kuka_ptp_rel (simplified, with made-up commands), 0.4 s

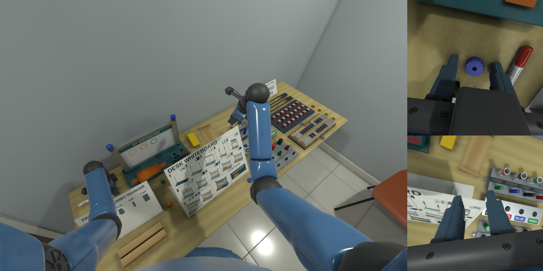R joints -4 33 97 10 -106 128, 659 -136 349, 38 20 -90, 82 -52 24, 33. L joints 34 19 61 0 -80 -89, 458 475 16, 0 0 -100, -81 -58 0, 48. Torso joints 749. Base. Head 0 52. Camera 106 0 918, 62 0 -78, 0 -100 0

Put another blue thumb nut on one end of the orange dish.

L: PTP_REL {A1 0.02, A2 0.06, A3 -0.32, A4 0.00, A5 0.23, A6 -0.02}
L: GRIP(17.9)
